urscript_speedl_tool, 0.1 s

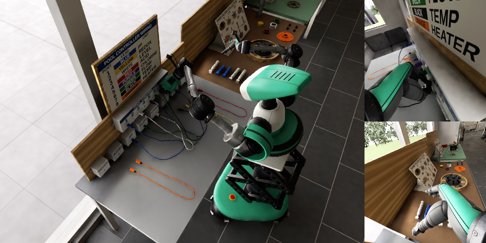R 288 1090 1437, -60 71 36, 52 0 85, 96, tips 15 -12 123, 21 106 124, 4 106 125, -13 107 122, -28 104 102. L -119 1142 1107, -34 91 24, 59 1 81, 2, tips 18 -35 124, 16 -58 125, 7 -45 62, -10 -43 55, -22 -42 50. Base. Camera 1353, 0 79 61, 100 0 0

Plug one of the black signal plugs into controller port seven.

speedl(in_tool([0.000, 0.000, 0.000, 0.00, 0.00, 0.00]), a=5) # right
rq_move(0) # right
set_thumb([0.000, 0.000, 0.000]) # right
set_index([0.000, 0.000, 0.000]) # right
set_middle([0.000, 0.000, 0.000]) # right
set_ring([0.000, 0.000, 0.000]) # right
set_little([0.000, 0.000, 0.000]) # right
speedl(in_tool([0.005, 0.001, 0.003, 0.00, 0.00, 0.00]), a=5) # left
rq_move(255) # left
set_thumb([0.000, 0.000, 0.000]) # left
set_index([0.000, 0.000, 0.000]) # left
set_middle([0.000, 0.000, 0.000]) # left
set_ring([0.000, 0.000, 0.000]) # left
set_little([0.000, 0.000, 0.000]) # left
set_base([0.000, 0.000, 0.00])
